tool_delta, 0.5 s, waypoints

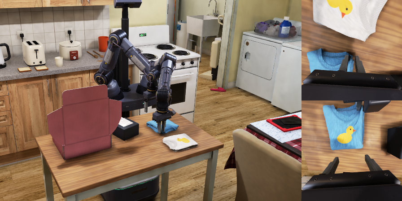R 33 840 1885, 0 100 1, -78 0 -62, 83. L 92 911 1730, 0 100 0, -78 0 -62, 20. Base. Camera 943, 1 38 92, 100 -3 0

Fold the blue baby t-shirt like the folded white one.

R500500500 L500505500 B500500500
